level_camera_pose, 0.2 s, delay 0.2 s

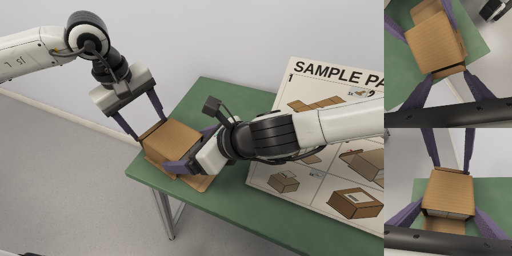R -23 387 294, -56 71 43, 60 -1 80, 114. L -120 364 358, 20 97 14, -75 24 -61, 80. Base. Head 14 46. Camera 427, 0 72 69, 100 0 0
R494597323444571543560499580114 L470591340520597514425524439080 B500500500 E500500

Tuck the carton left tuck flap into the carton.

R494597324444571543560500580106 L472593337515597517436523427080
